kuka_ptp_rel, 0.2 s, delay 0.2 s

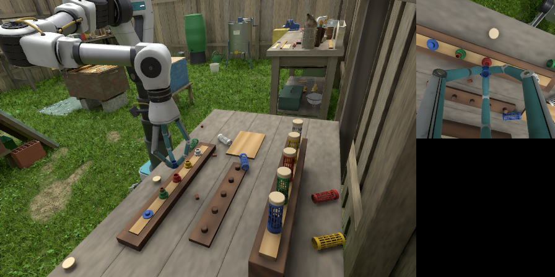R joints 65 70 -77 101 79 -81 -53, 525 -459 899, 0 1 -100, 11 99 1, 14, tips 0 -14 199, 12 7 199, -11 7 199. Torso joints 428. Base. Camera 925 -880 1303, -46 73 -51, 87 49 -9

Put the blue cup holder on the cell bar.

PTP_REL {A1 -0.37, A2 -1.61, A3 0.74, A4 -8.47, A5 0.77, A6 0.72, A7 -7.05}
GRIP(0.2)
